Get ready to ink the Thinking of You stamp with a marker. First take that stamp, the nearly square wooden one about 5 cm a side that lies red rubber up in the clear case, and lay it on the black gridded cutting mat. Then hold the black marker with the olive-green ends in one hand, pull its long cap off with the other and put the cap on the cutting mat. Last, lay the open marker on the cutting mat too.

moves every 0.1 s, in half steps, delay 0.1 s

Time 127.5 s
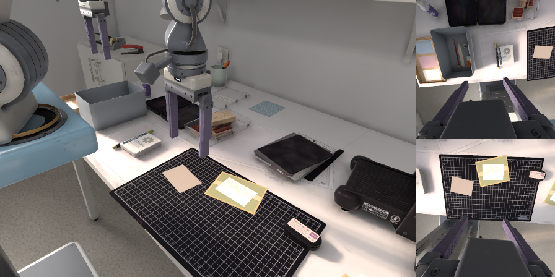C533 R492572354500600500569500428080e449449344 L420553444500600500569500428080e371447411

hold
R500502508
R501504523
R501510554
R504514585500502500500
R505520613500504500500
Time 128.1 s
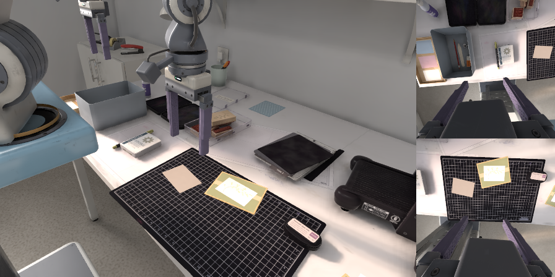C533 R492573357500600500569500428080e450450345 L420553444500600500569500428080e371447411

R506522627500504500496
R504524635
R504524637502502500500
R503526639502504500500
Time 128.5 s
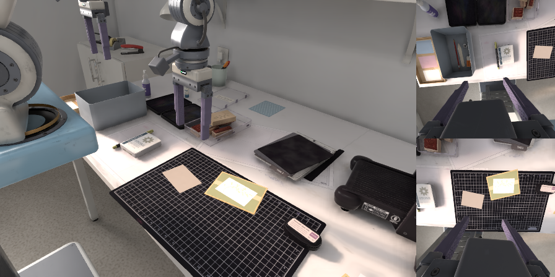C533 R493576377500600499568499426076e455453356 L420553444500600500569500427080e371447411

R503526639
R503526639502504500500
R506524637502504500497
R506524637
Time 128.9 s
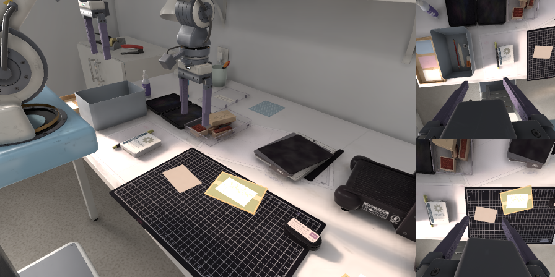C533 R493581400500600499566500425076e460460369 L420553444500600500569500427080e371447411

R506524637
R504526637502502499500
R504528637502504499500
R505538633
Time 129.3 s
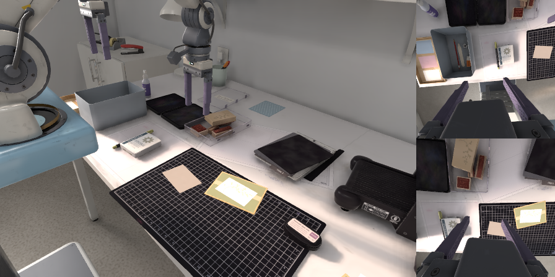C533 R494585423500600499565500424073e462469383 L420553444500600500569500428080e371447411

R504552627502504500496
R505572606
R502592583502504500500
R503592554
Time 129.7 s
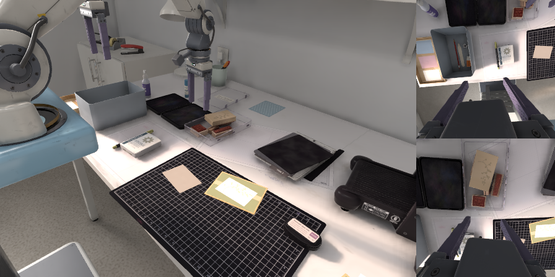C533 R494593445500600500563500423069e464483397 L420553444500600500569500428080e371447411

R501576529
R502548511500502498500
R501524502
hold
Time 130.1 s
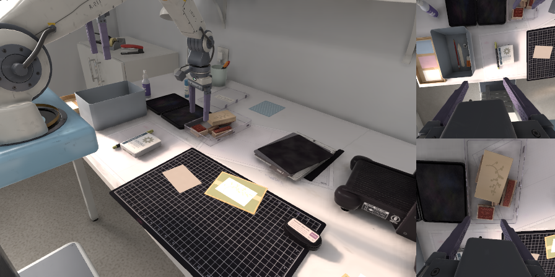C533 R494606452500600500562500422069e465495403 L420553444500600500569500427080e371447411

R500502500
hold
hold
R500510500
R500522500500502500496
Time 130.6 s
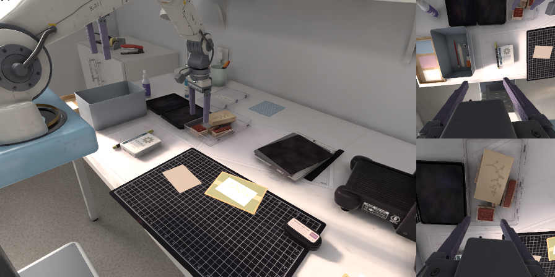C533 R494607452500600500562500421069e465496404 L420553444500600500569500428080e371447411

R500538500
R500546500
R500550498
R500546500
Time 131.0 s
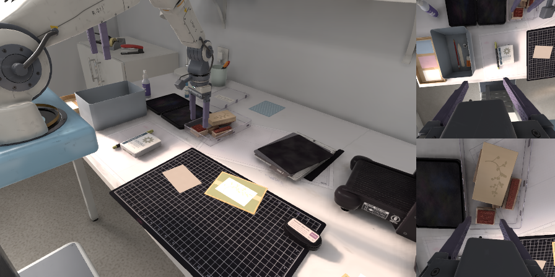C533 R494614452500600500561500421065e466500405 L420553444500600500569500428080e371447411

R500540500
R500532500
R500522500
hold
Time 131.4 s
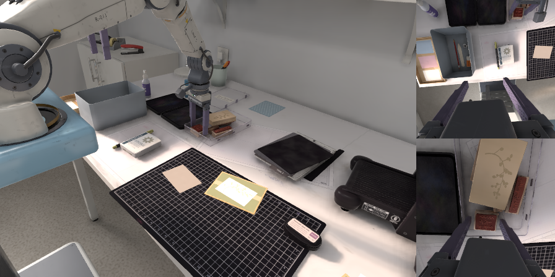C533 R494620452500600500561500421065e467505406 L420553444500600500569500428080e371447411

hold
R500500500500500500460
R500500500500500500460
R500500500500500500460
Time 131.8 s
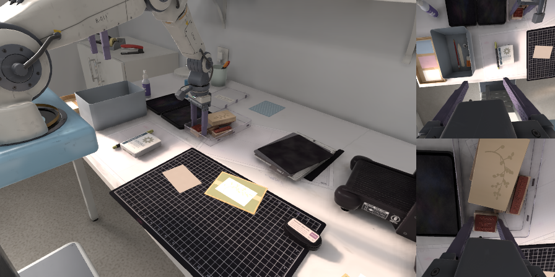C533 R494621452500600500561500421051e467506407 L420553444500600500569500428080e371447411

R500500500500500500490
R500500500500500500490
R500500500500500500490
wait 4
R500486500
R499470498 L500502498
R499438494 L501512494
R498420483 L504528484500498500492
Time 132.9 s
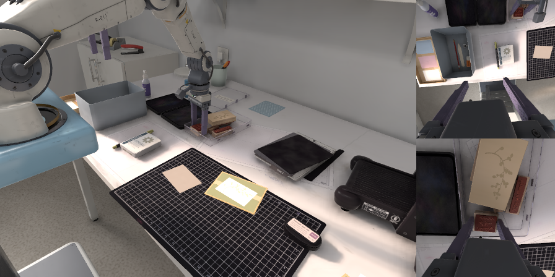C533 R494619452500600500561500421051e467505406 L420553444500600500569500428080e371447411

R498428450 L507558471
R495454412 L513584456500498500494
R493482385 L515606446500496500500
R490496374 L517616440500496500495
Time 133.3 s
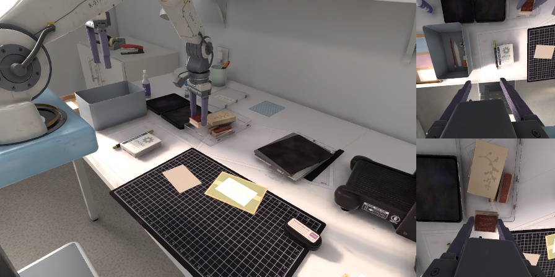C533 R494608445500600500561500421051e466492401 L422561440499600500570500428066e376447413

R491504370 L516622442500496498500
R491510370 L515624446500496498493
R492526381 L514626452
R492542397 L510628459498496500494
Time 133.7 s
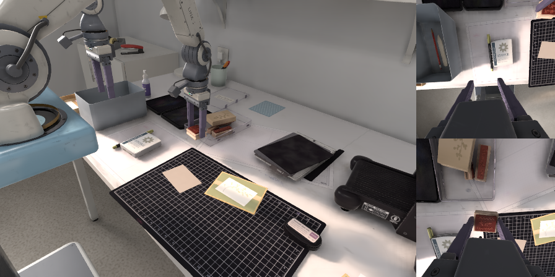C533 R493608423500600500561500421051e469482392 L425582431499600500571501430054e393453418

R494556433 L508628469498496500500
R496558464 L505622479500496498500
R498548489 L503598486
R500534498 L502568492500498498500
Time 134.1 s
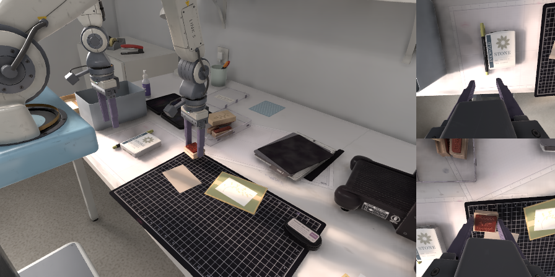C533 R492616410500600500561500421051e474484390 L426603425499600500573500431048e415467422

R500518500 L502536499
L502516500500500500497
L500504500500500500497
hold
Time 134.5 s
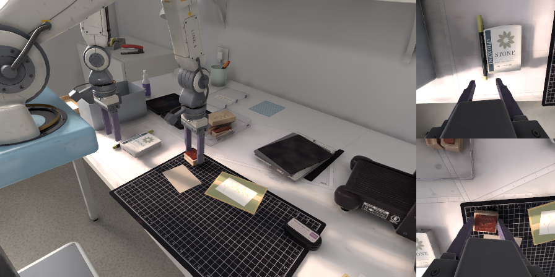C533 R492621410500600500561500421051e475488391 L426612424500600500573500432045e423475423

hold
hold
hold
hold
R501500502500500500515
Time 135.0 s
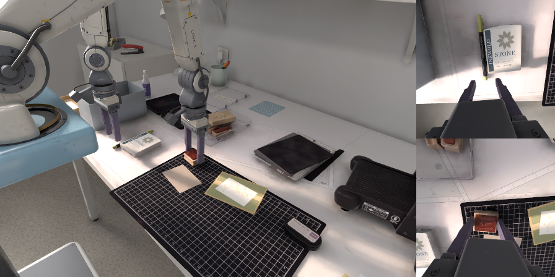C533 R492621410500600500561500421051e475488391 L427612424500600500573500432045e423475423

hold
R500500500
hold
R498494500
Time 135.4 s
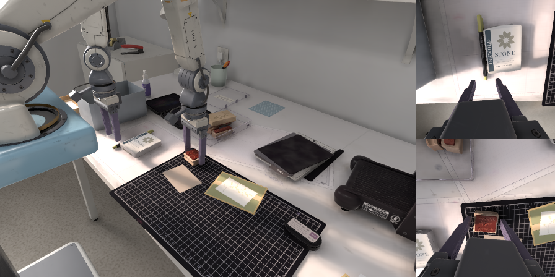C533 R492621410500600500561500421066e475488391 L426612424500600500573500432045e423475423

R500480500
R501458496500498500500
R504430491500490500500
R508418477500480500500
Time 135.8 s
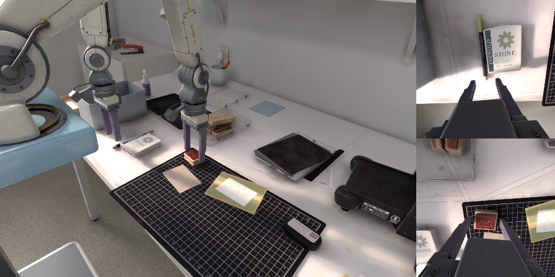C533 R492617410500600500562500421066e474486390 L426612424500600500573500432045e423475423

R513418462500468500500
R521434441500460500500 L500508500500500500488
R530450421500456500500 L500522500
R533466407500456500500 L500536500500500500496
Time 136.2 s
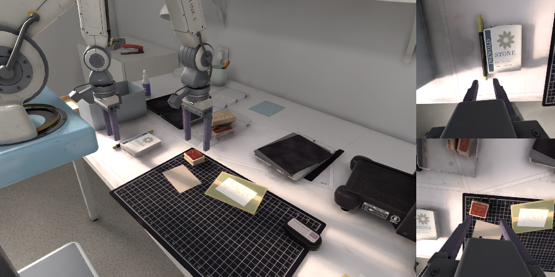C533 R495604403500600500575500434066e471475382 L426613424500600500573500432033e423475423

R536476404500458500500 L500544500
R531484415498462500500 L500542500
R524490436498472500500 L500538500
R514494460498482500500 L500528500
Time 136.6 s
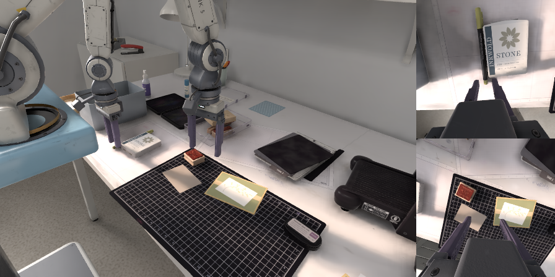C533 R501600388500600501588500453066e474470371 L426620424500600500573500432029e428482424

R507496481 L500518500
R502498492
hold
L500500500500500500471
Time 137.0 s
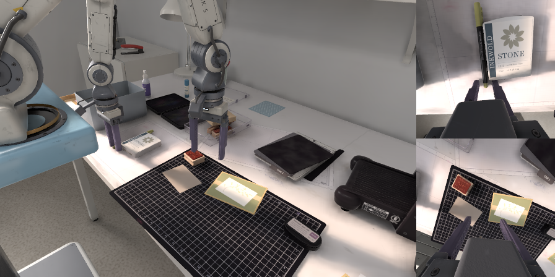C533 R502599384500600500591500458066e475469368 L427623424500600500573500432029e430486425

hold
hold
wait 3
R501500494500494500500 L497486503
R505500489500488500497 L495470503
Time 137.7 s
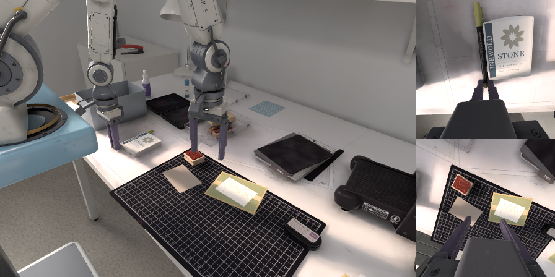C533 R502599384500600500591500458066e475469368 L427623424500600500573500432010e430486425

R508498475500478500500 L500446498500504500500
R513498464500470500500 L509432488500512500500
R515496454500462500500 L527436467500524500500
R517496448500456500495 L541454448500534500500
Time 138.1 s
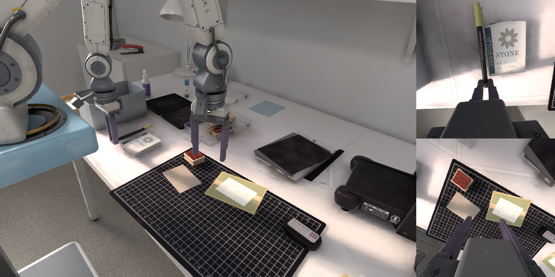C533 R503599381500600500595500468063e476468366 L427616424500600500572500430010e426478423

R519496447500454500500 L555478433500542500500
R519498447500454500500 L559492428500546500500
R519498447498454500500 L562500424500546500500
R517498447498454500495 L562502424500546500500
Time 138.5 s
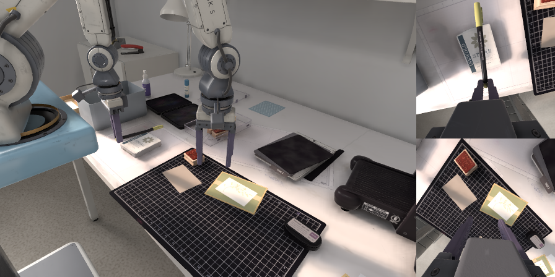C533 R506598372500600501600500493058e478468360 L435610414500600500555500416010e424474413

R517496447498454500500 L562502423500546500500
R517496448500454500497 L562500423500546500500
R519496449500454500500 L562500423498546500500
R519498449500454500500 L562500424498546500500
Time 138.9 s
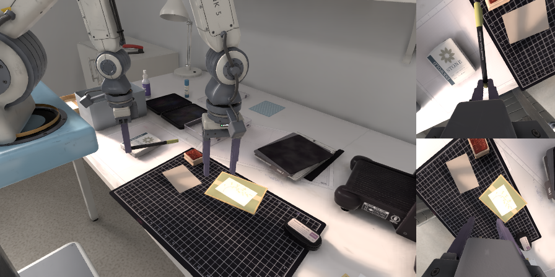C533 R509598363500600500598500520050e480468354 L445610402500600501530501405010e426476402

R516498450500454500500 L562502424498546500500
R514500452500454500495 L562500423500546500500
R508500459500454500500 L562502423500546500500
R502504466498454500500 L562500423500546500500
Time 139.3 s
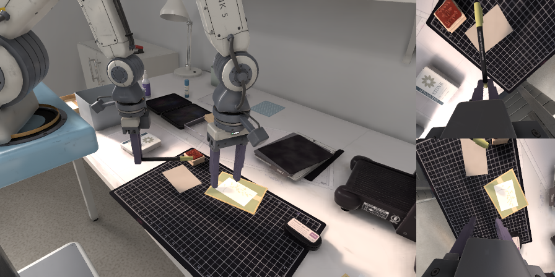C533 R512598355500600500589500545045e481468349 L456610389500600500504500400010e428479394

R496506472498454500500 L562502424498546500500
R491508479498454500495 L562500424499544498500
R485510486500454500500 L559502428499544498500
R479512495500454500500 L553500433500540498500
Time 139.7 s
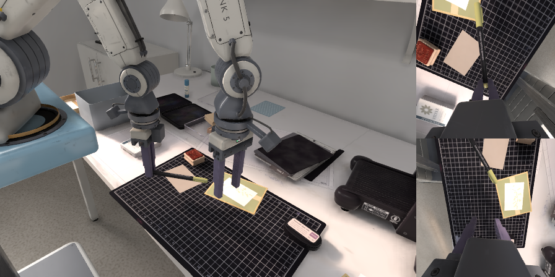C533 R513599350500600500574500567040e482468346 L467611376499600500477500403010e430484387

R473514502500456500500 L544500447500532500500
R471514507500458500497 L532500462500522500500
R475512508500466500500 L517500480500512500500
R482510508500476500500
